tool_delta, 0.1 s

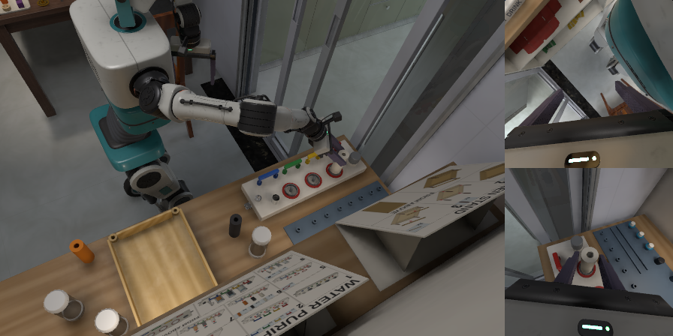R 414 1027 703, 68 73 -2, -3 0 -100, 48. L -131 936 947, 1 100 0, -100 1 2, 128. Base. Camera 1164, 8 85 52, 100 -9 0

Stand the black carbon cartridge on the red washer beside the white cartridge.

R514506474499499502507 L500500500 B500500500
